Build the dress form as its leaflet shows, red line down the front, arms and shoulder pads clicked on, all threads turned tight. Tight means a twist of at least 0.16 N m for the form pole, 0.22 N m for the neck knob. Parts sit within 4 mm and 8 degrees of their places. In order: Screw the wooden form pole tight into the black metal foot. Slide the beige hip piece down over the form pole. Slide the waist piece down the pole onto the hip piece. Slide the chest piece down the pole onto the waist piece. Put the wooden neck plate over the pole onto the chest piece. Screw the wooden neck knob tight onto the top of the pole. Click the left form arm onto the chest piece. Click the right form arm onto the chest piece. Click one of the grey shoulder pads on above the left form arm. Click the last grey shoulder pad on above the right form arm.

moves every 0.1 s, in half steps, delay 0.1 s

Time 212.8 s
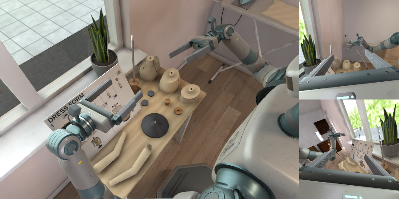C554 R538646412417516447461552576128e661685433 L487633360555507583583480447128e478700268

R445496460514474500500
R445496458516474501500e406482543
R447496456516474501500e407476541
R450496454518472501500e409470541
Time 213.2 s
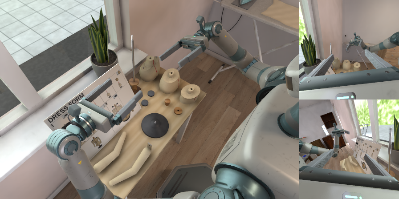C554 R528646406426520436449545573128e647684439 L487633360555507583583480447128e478700268

R450496454520472499500e407464541
R452496452522472499500e405456541
R454496454522472499500e407450539
R458496455524472499500e409444537
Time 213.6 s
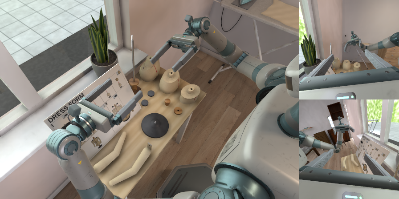C554 R520646399437527427438538568128e633679446 L487633360555507583583480447128e478700268

R459496457526472497500e411438535
R461498459528472497500e413432533
R465500463528474495500e415426529
R469500467530474495500e419424527
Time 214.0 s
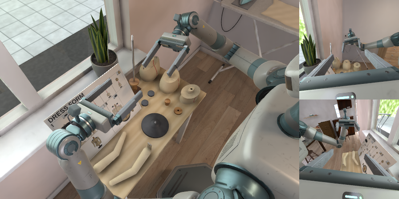C554 R513646392449538423428530562128e619669451 L487633360555507583583480447128e478700268

R471500473530476495500e423418523
R475502477532476495500e427414522
R477502483532478493500e431410518
R478502487532478493500e437408516
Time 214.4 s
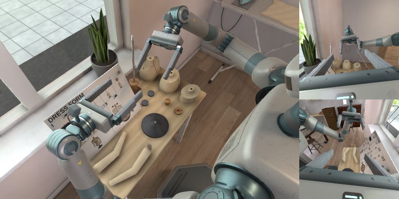C554 R508646388461552424420522556128e607657455 L486633360555507583583480447128e478700268

R482500493534480493500e440404512
R484500499534480493500e444404508
R486498506534482491500e452400506
R490498512534484491500e456400503
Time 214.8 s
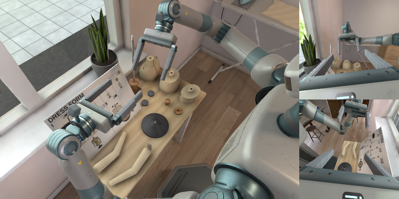C554 R506647387470564430415516551128e597642457 L486633360555507583583480447128e478700268

R491496518534486491500e458398499
R493494522534488491500e466402497
R495490528534490491500e468402493 Le500498502
R497488532534490491500e474404491
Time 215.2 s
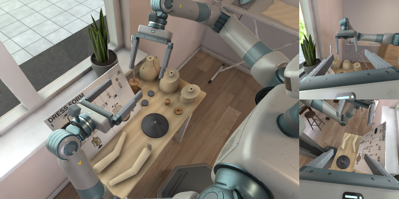C554 R504646389479577440412512546128e591627457 L486633359555507583583480447128e478700268

R499486536532492491500e480406489
R501484540532492491500e478408485
R503480542530494491500e483410483
R504476544530496491500e491414484
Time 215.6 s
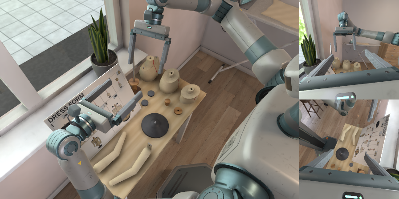C554 R503645395487589456410508543128e587612456 L486633359555507583583480447128e478700268

R506474546528498491500e493416482
R508472546528498491500e495420480
R508470546526500493500e497424480
R510470546524500493500e497426478
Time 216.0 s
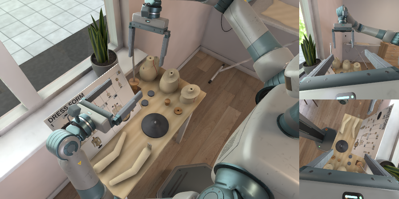C554 R503641403491595470409505542128e586598453 L486633359555507583583480447128e478700268

R510468544524500493500e503434480
R512468544522500493500e501436478
R513468540520502495500e501442478
R513468538520502495500e503446480
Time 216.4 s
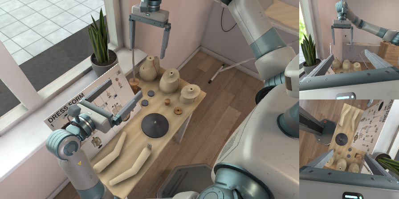C554 R505636410495598482410503543128e587587450 L486633359555507583583480447128e478700268

R513468536518502495500e503452480
R513468534516502495500e503456482
R515472533514502494500e505460482
R513474528512504496500e505464484
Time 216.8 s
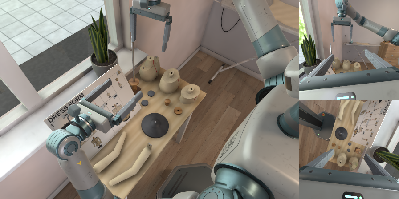C554 R506632416498600491410502544128e588579447 L486633359555507583583480447128e478700268

R511476524512502496500e504470486
R511478520510502498500e502474488
R509480516508502498500e500478488
R510484512506502498500
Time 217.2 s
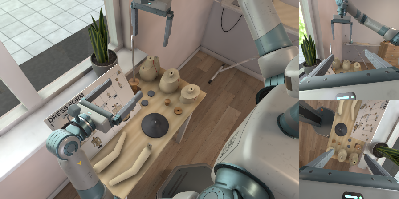C554 R508628420499600497411501545128e589573445 L486633359555507583583480447128e478700268

R508486508
R506492506504500498500
hold
R502496500502500500500
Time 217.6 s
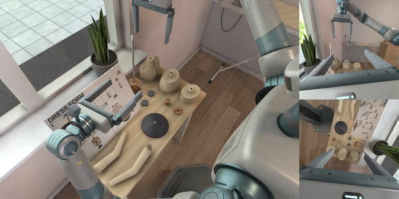C554 R509627422500600499411500546128e590571444 L486633359555507583583480447128e478700268

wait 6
R504498498
hold
hold
hold
R488478512 L508522498498500504500
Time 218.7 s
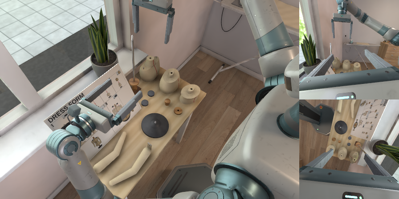C554 R509626422500600500411500546128e590571444 L486633359555507583583480447128e478700268

R469460527 L514550498494500508500
R440442550 L524590499490502514500
R418442567500500500460 L530618499485502518500
R401464577500500500460e400504453 L536636501483504519500e547540460
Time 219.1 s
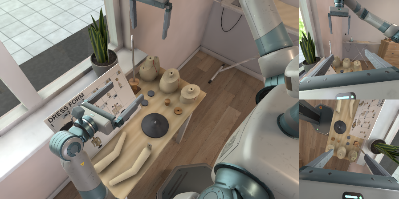C554 R505622425500600500411500546128e587570442 L488639360555511583583481448128e480702266

R399498577502500500460 L538642499481504521491e549540460
R426548558502500500460 L540644501481504521500e551538462
R457584537502500502474 L540644501481502523479e549534462
R483592517 L542646501479502523500e549532462
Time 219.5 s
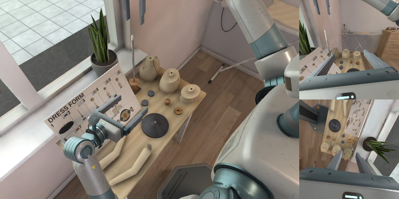C554 R491618435501600499411501546055e572571435 L493658360554522581584485448119e488709259

R498576506502500502500 L544644501479502525479e547530466
R502546502 L544644501479504523500e547526468
L540644499479504525460e545524470
L538646495479504525460e543522469
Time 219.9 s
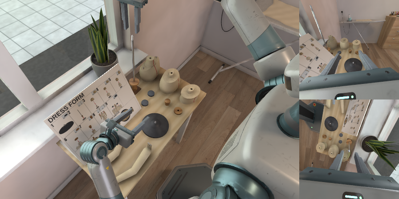C554 R487632439500600500411500546044e572577438 L500684361551539576585490448077e496714254

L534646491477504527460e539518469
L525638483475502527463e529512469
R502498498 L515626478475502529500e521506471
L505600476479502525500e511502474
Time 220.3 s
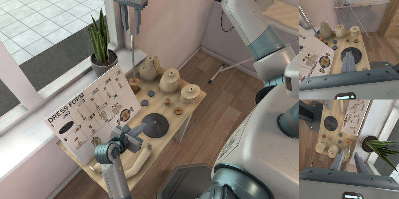C554 R487633439500600500411500546044e572578438 L505707360546555570585495447000e503717248

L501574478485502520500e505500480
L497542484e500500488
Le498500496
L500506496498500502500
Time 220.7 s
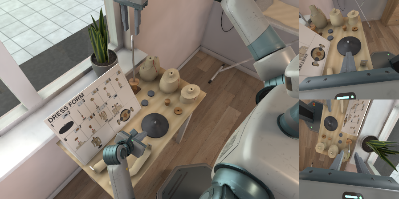C554 R487633439500600500411500546044e572578438 L505721357540566564584500447000e505717244

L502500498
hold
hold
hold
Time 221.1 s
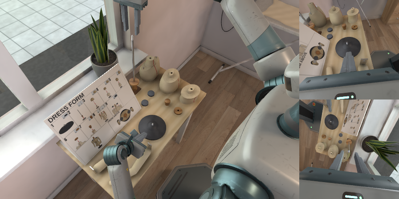C554 R487633439500600500411500546044e572578438 L505722356540567563584500447000e505717244

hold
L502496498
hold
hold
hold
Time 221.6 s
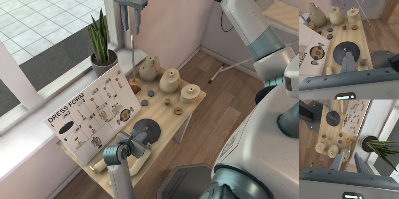C554 R487633439500600500411500546044e572578438 L505722356540567563584500447000e505717244

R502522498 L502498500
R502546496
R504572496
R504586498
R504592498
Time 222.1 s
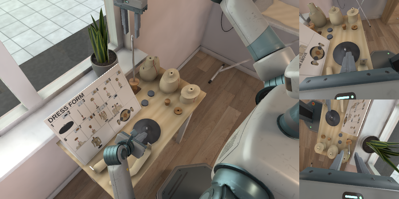C554 R487639438500600500411500546044e572580440 L505722356540567563584500447000e505717244

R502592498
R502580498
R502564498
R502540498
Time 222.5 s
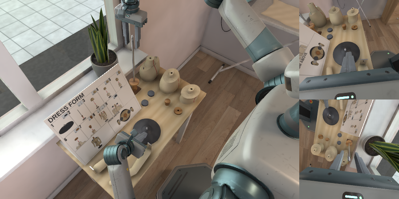C554 R487653438500600500411500546044e572587443 L505722356540567563584500447000e505717244

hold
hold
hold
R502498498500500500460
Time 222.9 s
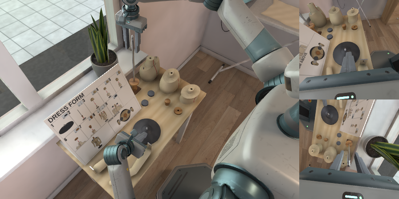C554 R487658438500600500411500546044e572590444 L505722356540567563584500447000e505717244

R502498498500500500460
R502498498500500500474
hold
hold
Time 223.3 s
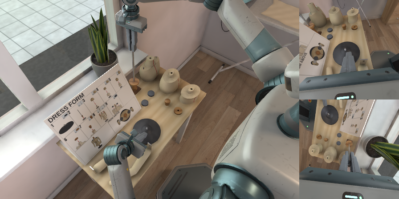C554 R487658438500600500411500546010e572590444 L505722356540567563584500447000e505717244

hold
R502478498 L486500490500496500500
R502456498500498502500e498478492 L469500477500492500500
R504434496500488502500e498466488 L455500458500488500500
R506422492502474502500 L452498446500488500500
R517414479502454500500 L462498447500490500500
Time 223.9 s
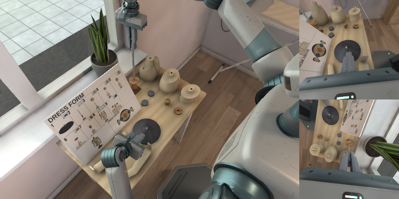C554 R487654438500600500411500545010e573587443 L502722354538567564586500449000e505717241

R529414465502436500500 L471498457
R544420445500422500500 L485498473
R554430430500414500500 L494498486
R563442418500408500500
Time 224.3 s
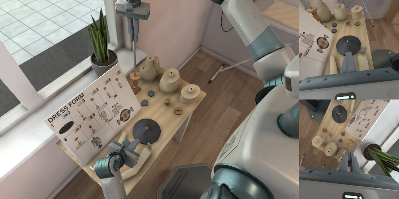C554 R490643435500600501402500522010e575582442 L497722347535567566588500453000e504715233

R561452408500408500500
R555462404500406500500e520486503
R545470401500406500500e508488498
R533478399500406498500e492490492
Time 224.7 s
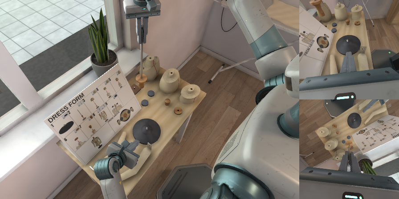C554 R500633421499600501405500468010e581578444 L496722346535567566588500453000e504714232

R524484395500408498500e478496487
R516490388500408498500e465500483
R512494380500408500500e457502479
R510500374500406500500e449502474
